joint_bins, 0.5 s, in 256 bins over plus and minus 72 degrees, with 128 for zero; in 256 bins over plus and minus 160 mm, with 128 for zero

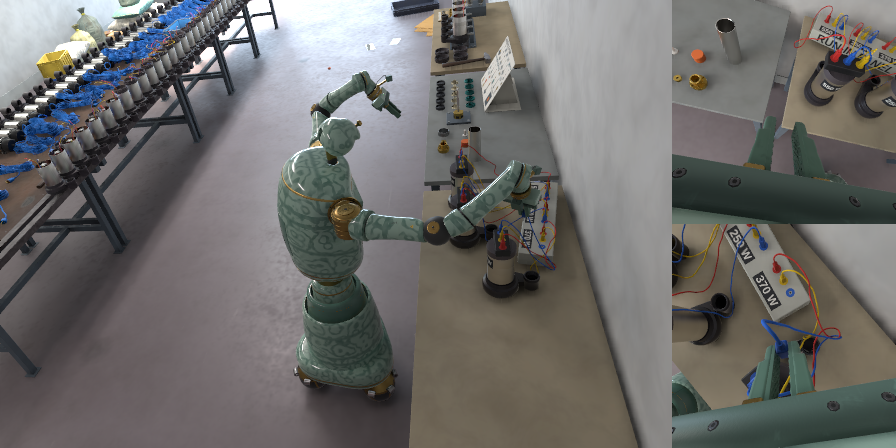R joints 103 42 -52 53 123 -128 15, 657 -386 307, 28 24 -93, 65 -76 0, 12. L joints 132 83 -79 121 133 -103 55, 455 346 388, 60 -22 -77, -34 -94 1, 20. Torso joints 246. Base. Camera -55 -1649 1428, 6 79 -61, 97 -20 -17

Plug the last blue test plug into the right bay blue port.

120 131 128 140 113 147 142 0 128 128 128 128 128 128 128 46 128 128 128 128
